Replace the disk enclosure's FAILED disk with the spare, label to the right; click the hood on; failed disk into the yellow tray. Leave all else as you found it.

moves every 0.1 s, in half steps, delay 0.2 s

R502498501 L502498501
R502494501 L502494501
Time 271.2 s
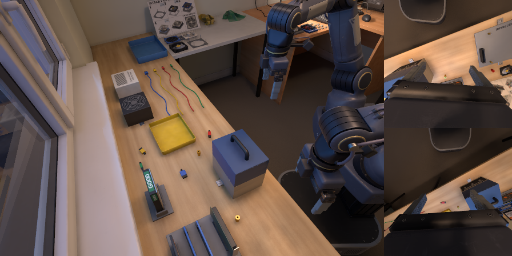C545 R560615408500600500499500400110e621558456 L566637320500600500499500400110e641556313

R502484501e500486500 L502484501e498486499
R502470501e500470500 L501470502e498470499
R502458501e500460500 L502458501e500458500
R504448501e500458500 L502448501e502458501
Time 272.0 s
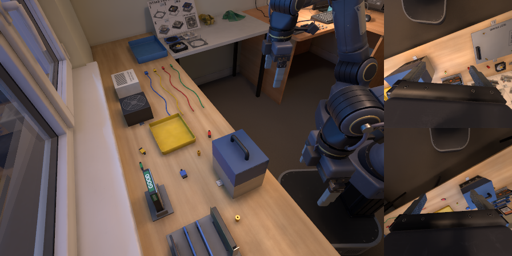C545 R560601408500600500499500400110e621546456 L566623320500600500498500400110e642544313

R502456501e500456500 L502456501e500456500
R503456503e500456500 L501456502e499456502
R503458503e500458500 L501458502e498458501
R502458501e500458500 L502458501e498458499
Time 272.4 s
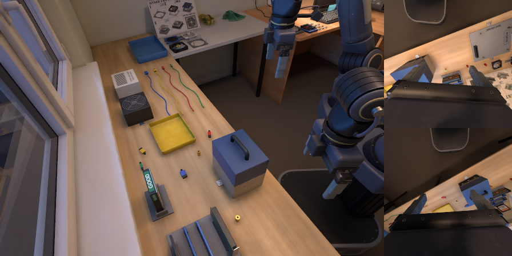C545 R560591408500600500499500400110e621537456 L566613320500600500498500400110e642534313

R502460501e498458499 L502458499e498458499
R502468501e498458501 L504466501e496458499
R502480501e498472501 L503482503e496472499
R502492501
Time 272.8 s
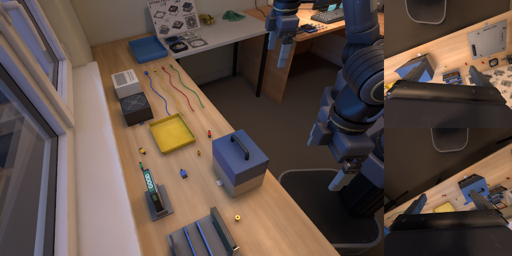C545 R560584408500600500499500400110e621528456 L566606320500600500498500400110e641525313

L502498501
hold
hold
hold
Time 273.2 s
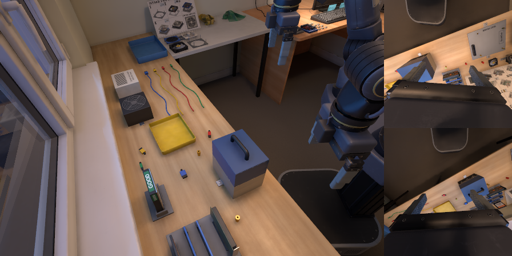C545 R560583408500600500499500400110e621526456 L566605320500600500499500400110e641524313

B502499502
B509496508
B520491517
B531486526
B541482534
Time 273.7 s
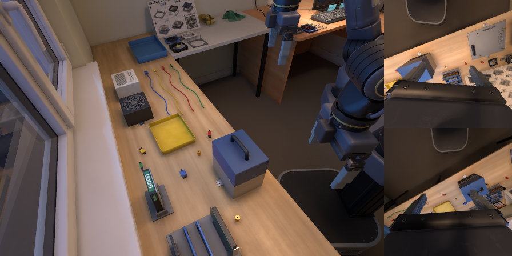C545 R558583407500600500500500400110e616526457 L566605319500600500500500400110e639524314

B548479540
B553477545
B559474550
B561474551
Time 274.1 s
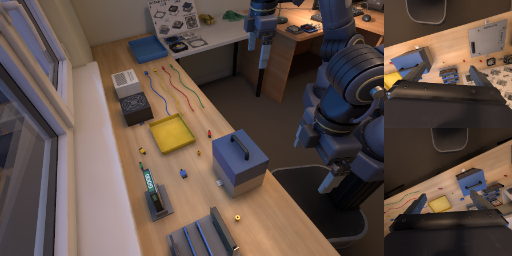C545 R538583403500600500511500401110e589526459 L555605317500600500511500401110e628524320

B561474551
B560474551
B556476548
B549479541
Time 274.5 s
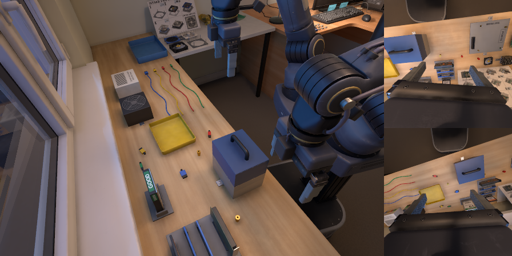C545 R508583392500600500528500404110e553526456 L540605310500600500528500404110e613524325

B543481536
B534485529
B524489521
B514494512
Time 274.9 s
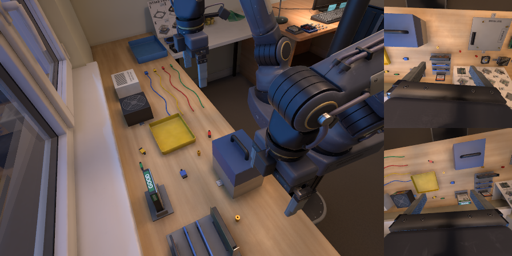C545 R490583382500600500538500408110e528526451 L531605304500600500538500407110e603524328

hold
hold
hold
hold
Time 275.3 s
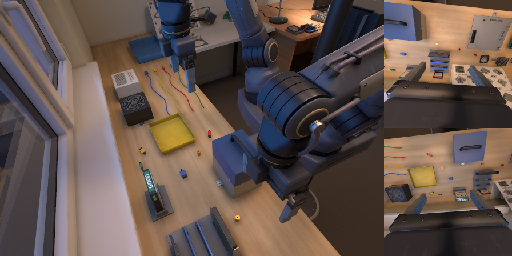C545 R487583380500600500540500408110e524526450 L530605303500600500540500408110e601524328

hold
R500500503
hold
hold
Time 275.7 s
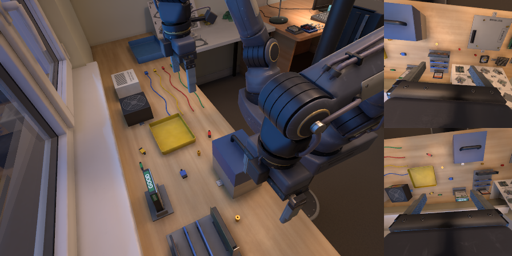C545 R487583380500600500540500408110e523526450 L529605303500600500540500408110e600524328

hold
R508520522500480500500 L500508528500520500460
R515540541500458500500 L500520557500540500460
R518554557500444500500 L499528580500556500460
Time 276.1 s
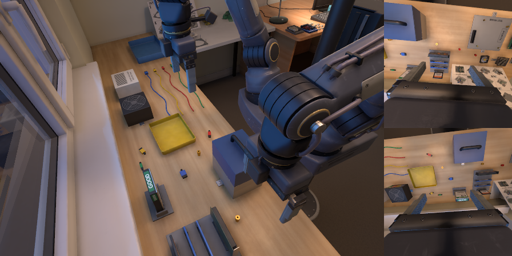C545 R487583380500600500542500409110e524526451 L530605303500600500538500408110e601524328

R520562563500436500500 L500532591500564500460
R520566566500434500500 L497532594500566500460
R522568570500430500500 L499534595500570500469
R522566568500432500500 L499534592500568500500
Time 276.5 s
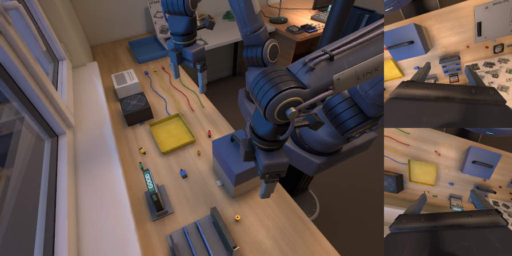C545 R492598394500600500580500440110e528525462 L529613323501600500490500401070e601523329

R523566566500430500500 L497534594502568501500
R522566565500432500500 L497534594502566501500
R522566568500432500500 L499534595500568500500
R522566568500432500500 L499534592500568500500
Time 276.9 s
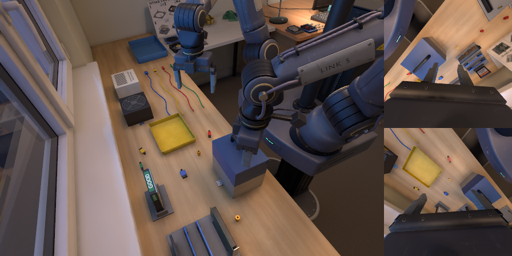C545 R496613408500600500599500487110e534524470 L528620343500600500443500418048e595524329

R521562562500434500500 L498532587502564501500
R519550549500446500500 L499524570502552501500
R513534534500464500500 L500514547502534501500
R509516518500482500500 L501508524500518500500
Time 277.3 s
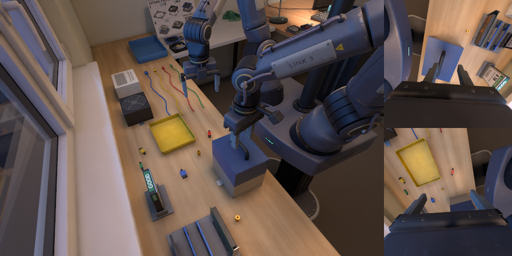C545 R500625420500600500596500529110e538524474 L528627360500600500414500449048e584525330

L502504510
hold
hold
hold
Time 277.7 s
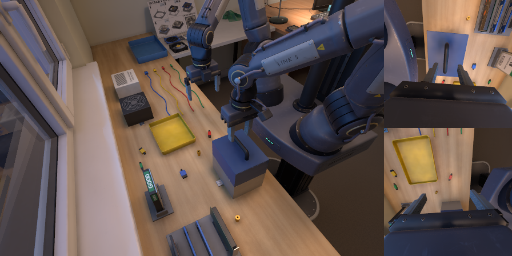C545 R501628424500600500591500540110e539524475 L527628364500600499408500460048e582525330

hold
hold
L503498500
hold
L504498501
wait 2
L506520502502500501486
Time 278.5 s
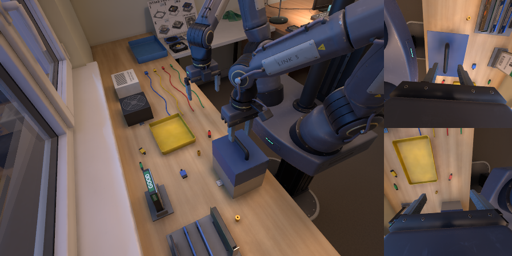C545 R501628424500600500592500540110e539524475 L528628364500600499409500459048e582525330

L510542503
L510556503
L509558502
L506548502500502500500
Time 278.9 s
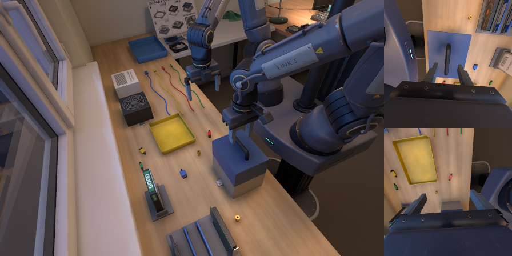C545 R501628423500600500592500540110e539524475 L529634365500600500409500459048e577526330

L504534501
L502518501
hold
hold
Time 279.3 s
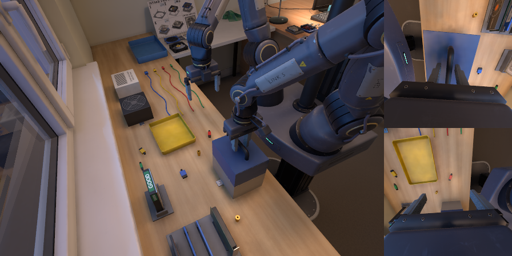C545 R501628424500600500592500540110e539524475 L529644365500600500408500460034e571528331

L503498500500500500466
hold
hold
hold
hold
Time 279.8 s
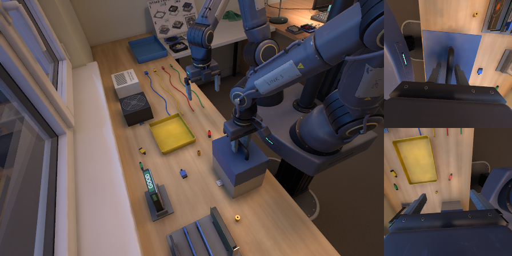C545 R501628424500600500592500540110e539524475 L529644365500600500408500460032e571528331

hold
hold
hold
L503492500
L503480500
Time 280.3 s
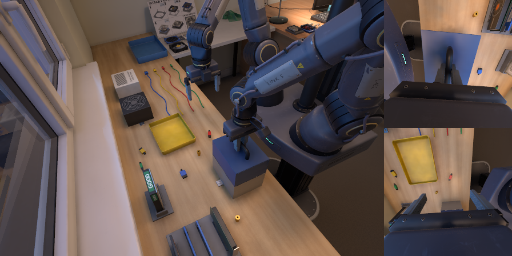C545 R501628424500600500592500540110e539524475 L529644365500600500408500460014e571528331

L503460500
L502440501
L502422501
L503416500
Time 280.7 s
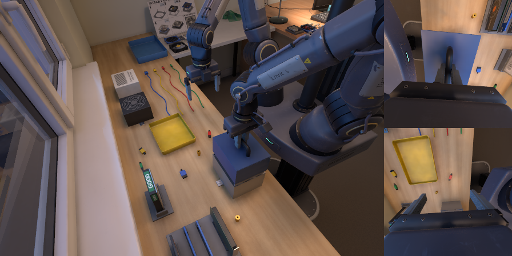C545 R501628424500600500592500540110e539524475 L529634365500600500408500460014e578526330

L507430488
R505500497 L516452472
R514504477 L529472443
R524506452 L541486420
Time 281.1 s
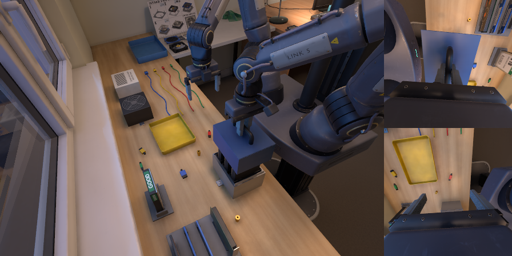C545 R501628423500600500592500540110e539524475 L531622362500600500408500460014e591524330

R535510430 L545494408
R541512420 L548498407
R545514415 L550498406
R545514415 L548504407
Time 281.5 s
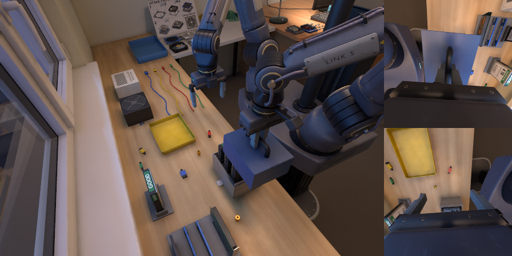C545 R508631410500600500592500540110e530525468 L540620343500600501408500460014e607523331

R546514413 L546522413
R544516412 L541544422
R543516414 L531568440
R542514415 L519586461
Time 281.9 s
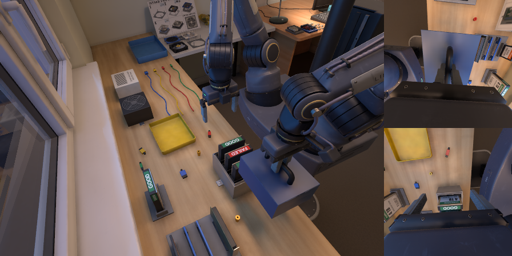C545 R518635388500600500592500540110e520528453 L550627323500600501408500460014e614523333

R542512418 L511598481
R540512424499500502500 L506604492
R530510442 L503602500
R521506463 L502598504
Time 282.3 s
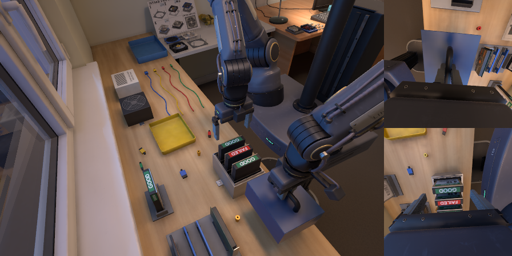C545 R526637371500600500592500540110e517532435 L552649318500600500408500460014e600525325

R510502482 L499576507
R505500494 L499556507
L501534506
L502522504
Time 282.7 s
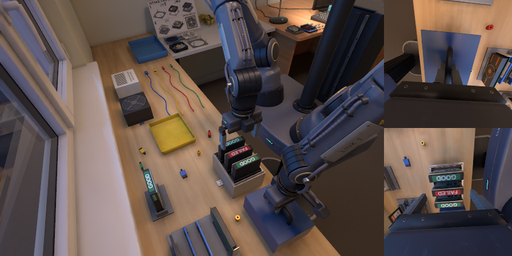C545 R528638367499600500592500540110e517533429 L552665319500600500408500460014e582532316

L500510503
hold
hold
hold
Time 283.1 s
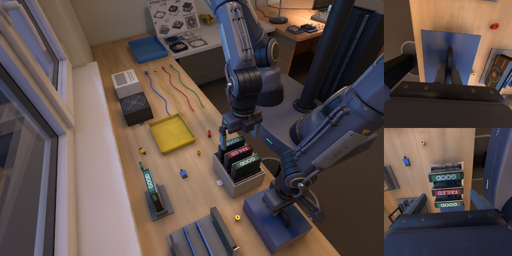C545 R528638367500600500592500540110e517533429 L552667319500600500408500460014e577534315

hold
hold
R502498504 L500498503
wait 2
R500500503 L500498503
hold
R500504503 L500498503499500502540
R503522497 L500498503499500502540
R505542491 L500496503500498500540
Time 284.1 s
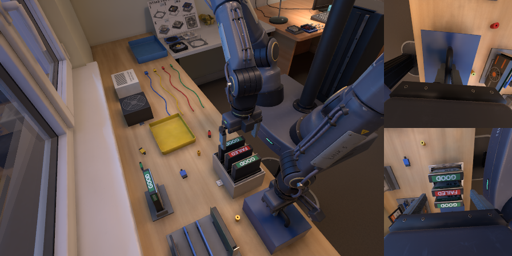C545 R528639367500600500592500540110e517533429 L552667319500600500408500460014e577534315

R503556490500500500500 L502496501500500500540
R502558494 L500498500499500502540
R501550498e486526467 L502498501499500502540
R502536501 L500498503500500500540
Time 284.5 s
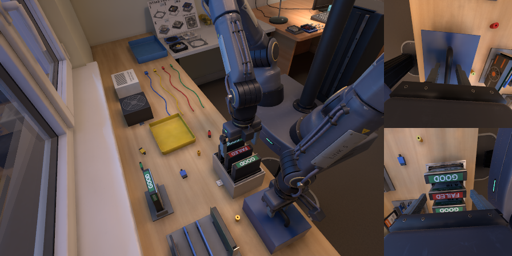C545 R529650365500600500592500540110e515538421 L552667319500600500408500460053e577534315

R503518503 L500498503500500500540
L502500501500500500540
L502498501500500500535
R500498503500500500460
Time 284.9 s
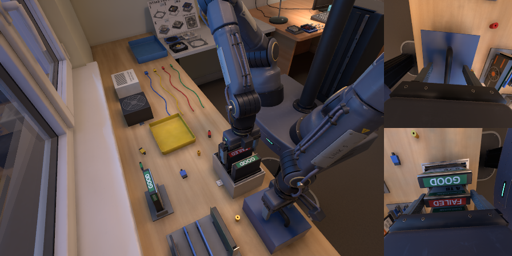C545 R529655365500600500592500540110e514540418 L552667319500600500408500460096e577534315

R500498503500500500460 L500498503
R500498503500500500460
R503498503500500500460
R505498504500500500490
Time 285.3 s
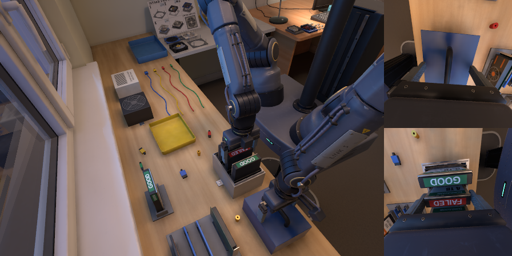C545 R528655365500600500592500540101e514540418 L552667319500600500408500460110e578534315

R505498504500500500490
R505498504500500500490
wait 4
R505490504
R505478504 L502494501
R505448504 L503466503
R503424503 L502434504
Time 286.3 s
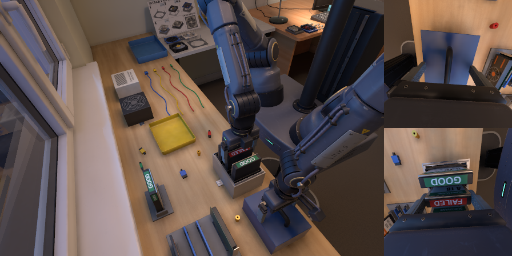C545 R529653365500600500592500540101e514539419 L552666319500600500408500460110e578534315

R503404503 L496410505500502500500
R503386503 L488404505500506500500
R502384501 L460420511500520500500
R496386505 L429440517500534500500
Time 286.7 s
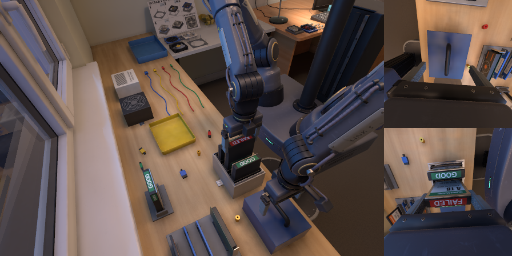C545 R529631366500600501592500540101e518533430 L550647319500600500407500463110e596526322

R480408517 L407468521500542500500
R463428535 L394486524500548500500
R443456556 L390496529500552500500
R429476573 L390498529500552500500
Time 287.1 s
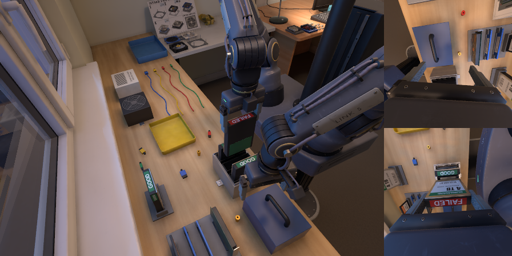C545 R524613370500600500592500540101e522528442 L529641324500600500400500495110e589528321

R421492583500498500500 L389498527500552500500
R422500581 L390498526499550502500
R424506580 L393500526499550502500
R419508581 L390500526500552503500
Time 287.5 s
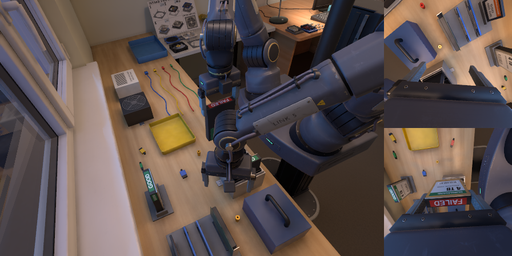C545 R507613387500600500591500541101e524526457 L505641329501600500406501533110e570535317

R422510578500498500500 L391498524502550501500
R424512580 L393498523499550502500
R424512580 L393500523499550502500
R425510578500500503500 L393498526500550503500
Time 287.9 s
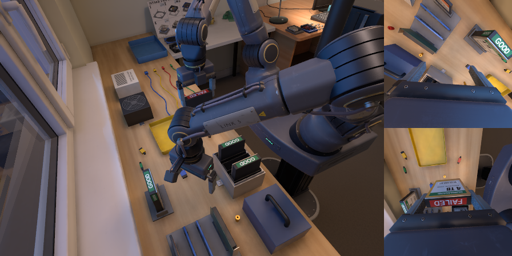C545 R489616405501600500591499542101e526527466 L481641334501600500425501566110e552547318

R425510575 L394498524500550503500
R425512578502498501500 L401498522499548502500
R423512577 L423500517499536502500
R422512578 L447500511500526503500
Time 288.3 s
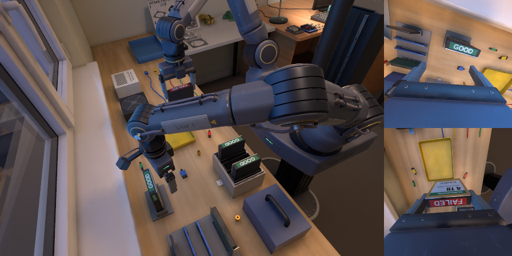C545 R475619419500600500590500543101e525528470 L461641339501600500450500587110e536561324

R426510576 L473498504500514503500
R429510573500498500500 L489496501
R446506556 L499496502500500500500
R461504541
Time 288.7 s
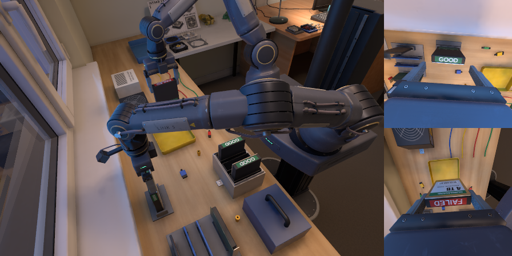C545 R456623437500600500590500544101e519532473 L453641341500600500462500592110e530567328

R483498517
R496496505 L503498497
hold
R504494498
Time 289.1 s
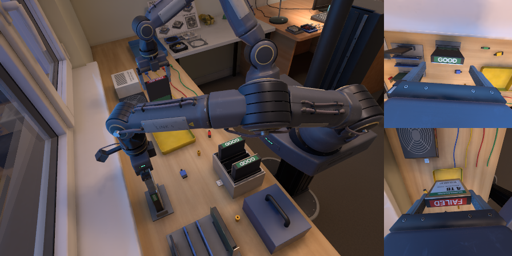C545 R452624441500600500590500544101e516534474 L453641341500600500461500592110e530568329

hold
hold
L504498498
R505492494 L505498497
L505498497
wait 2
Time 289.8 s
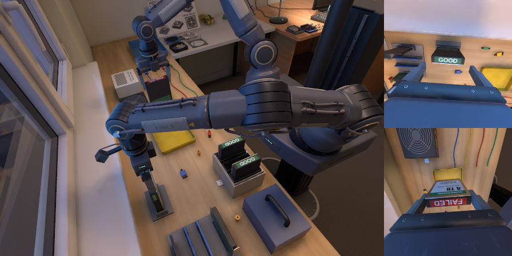C545 R452624440500600500590500544101e517534473 L454641340500600500461500592110e530568328

hold
L501524498
L501550498
L503562497500498500500
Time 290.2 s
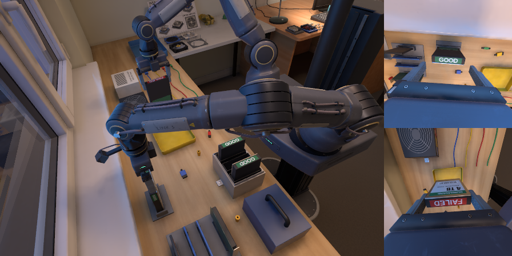C545 R452624440500600500590500544101e517534473 L453644340500600500461500592110e530568328

L503556497
L501548498
L501536498
L503520500
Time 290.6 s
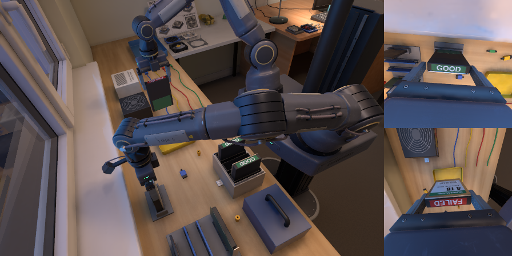C545 R452624440500600500590500544101e517534473 L453655340500600500461500592110e528574328

hold
hold
L503498500500500500460
L503498500500500500460
L503498500500500500460
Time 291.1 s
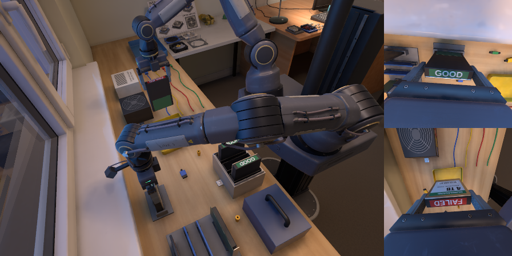C545 R452624440500600500590500544101e517534473 L453658340500600500460500592110e527575328

L503498500500500503460
L504498498499500502490
L503498497500500500490
L503498497500500500490
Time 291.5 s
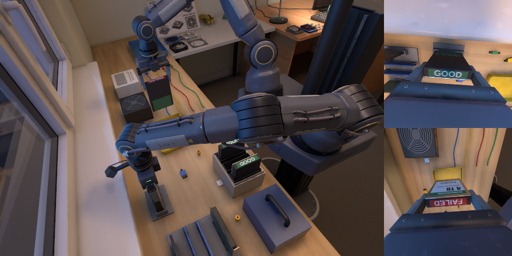C545 R452624440500600500590500544101e517534473 L453658340500600500460500592101e527575328

hold
hold
hold
hold
L504476498
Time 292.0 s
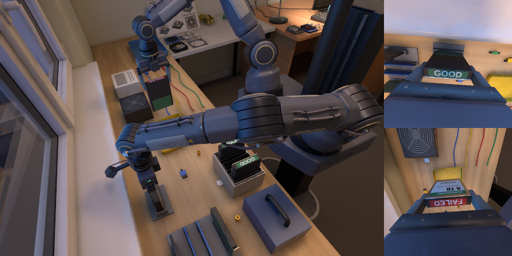C545 R452624440500600500590500544101e517534473 L453658340500600500460500592101e527575328

L504452498
L502428501
L504416501
L504402501502498501500
L509394502502494501500
